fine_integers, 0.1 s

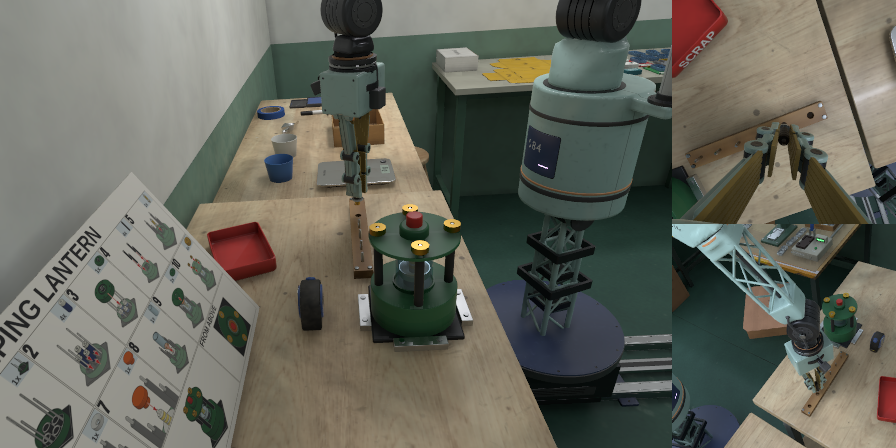R 724 130 93, 1 0 -100, -75 -66 -1, 14. Base. Camera 1049 998 525, -26 -83 -49, -94 33 -6
72447,12953,9314,-28618,12866,-137,1437,0,0,0

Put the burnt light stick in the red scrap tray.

72874,13011,13930,-28716,12759,-19,878,2,-4,0
